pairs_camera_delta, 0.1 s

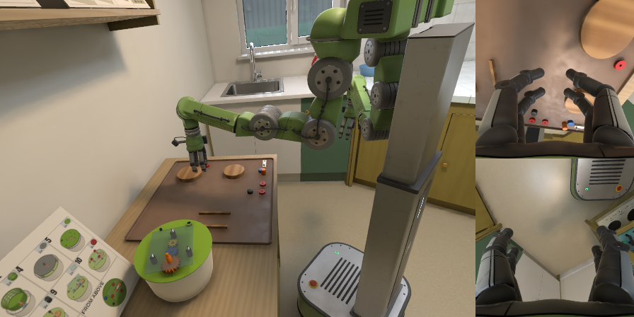R 604 -144 1357, 12 86 49, -71 42 -57, 126, tips 18 -74 147, 18 74 147, -18 74 147, -18 -74 147. L -157 33 1066, 12 87 49, -3 -49 87, 33, tips 18 25 147, 18 -24 146, -18 -24 147, -18 24 146. Base. Camera 647, -12 -86 -49

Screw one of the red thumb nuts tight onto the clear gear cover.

R: position x=+0 y=+0 z=+0 rotation rx=+0.0 ry=+0.0 rz=+0.1 index index_x=+0 index_y=+0 index_z=+0 middle middle_x=+0 middle_y=+0 middle_z=+0 ring ring_x=+0 ring_y=+0 ring_z=+0 | L: position x=+3 y=-14 z=+52 rotation rx=+1.7 ry=+10.1 rz=+6.0 grip=+1 thumb thumb_x=+0 thumb_y=+1 thumb_z=+0 index index_x=+0 index_y=+0 index_z=+0 middle middle_x=+0 middle_y=+0 middle_z=+0 ring ring_x=+0 ring_y=+0 ring_z=+0 | base forward=+0 left=+0 turn_left=+0.0
